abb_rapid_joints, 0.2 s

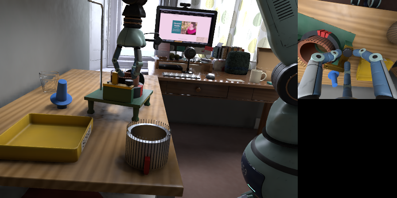R joints 19 11 96 4 62 -88, 439 -148 169, 0 0 -100, 39 92 0, 34, tips 0 -25 147, 22 13 147, -22 12 147. Torso joints 151. Base. Camera 386 611 320, -2 -95 -30, -100 0 8
MoveAbsJ [19.1,11.3,95.9,4.1,62.1,-87.7], vmax, fine, tool0;
g_MoveTo 34.1;
Set_thumb [0.0,-25.0,146.7];
Set_index [21.7,12.5,146.6];
Set_middle [-21.8,12.4,146.5];
Set_torso [150.9];
Set_base [0.0,0.0,0.0];

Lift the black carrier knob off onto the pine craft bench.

MoveAbsJ [19.1,11.3,95.9,4.1,62.2,-59.7], vmax, fine, tool0;
g_MoveTo 34.5;
Set_thumb [0.0,-25.4,146.7];
Set_index [21.4,12.2,147.0];
Set_middle [-22.3,12.3,146.9];
Set_base [-0.1,0.0,0.0];
